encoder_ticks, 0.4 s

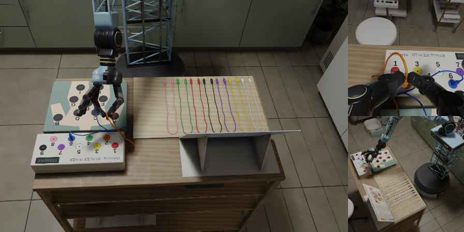R joints 32 60 15 91 1 -14 68, 925 -306 1002, 70 -15 -70, -17 -98 4, 1, tips 0 -14 176, 30 95 176, 0 11 179, -30 95 176. Torso joints 704. Base. Camera 1691 -246 1970, -58 16 -80, 19 98 6
2409,2726,2215,3082,2057,1886,2827,1,0,-14,176,30,95,176,0,11,179,-30,95,176,704,0,0,2048

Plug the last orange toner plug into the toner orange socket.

2416,2795,2229,3004,2040,1888,2818,0,0,-6,173,30,95,176,0,-3,173,-30,95,176,704,0,0,2048
